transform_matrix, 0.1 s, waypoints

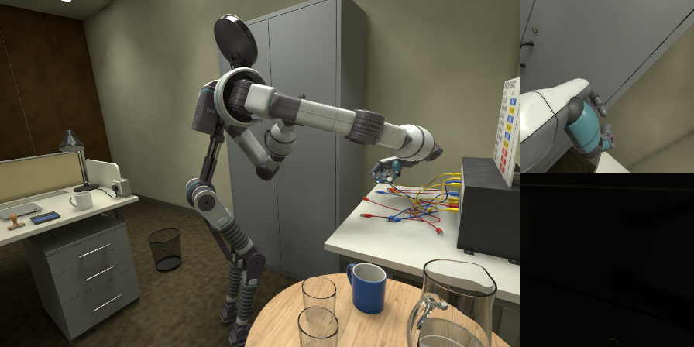R 601 -419 889, -70 -11 -70, -19 98 3, 1, tips 24 43 133, 27 72 135, 9 55 78. L 534 -140 1159, 85 -40 -34, -42 -91 0, 7, tips 24 -39 133, 27 -78 135, 9 -54 93. Base. Camera -336 -1244 1251, 38 89 -24, 91 -40 -7
right matrix: -0.684 -0.193 -0.704 0.601 -0.160 0.981 -0.114 -0.419 0.712 0.035 -0.701 0.889; gripper: 0.001; thumb: 0.024 0.043 0.133; index: 0.027 0.072 0.135; middle: 0.009 0.055 0.078
left matrix: 0.306 -0.420 0.854 0.534 -0.138 -0.907 -0.397 -0.140 0.942 0.003 -0.335 1.159; gripper: 0.007; thumb: 0.024 -0.039 0.133; index: 0.027 -0.078 0.135; middle: 0.009 -0.054 0.093
base: 0.000 0.000 0.000

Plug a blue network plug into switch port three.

right matrix: -0.613 -0.460 -0.642 0.609 -0.337 0.887 -0.315 -0.438 0.714 0.023 -0.699 0.891; gripper: 0.000; thumb: 0.027 0.062 0.123; index: 0.031 0.055 0.125
left matrix: 0.312 -0.420 0.852 0.534 -0.144 -0.907 -0.395 -0.140 0.939 0.000 -0.344 1.158
base: 0.000 0.000 -0.001
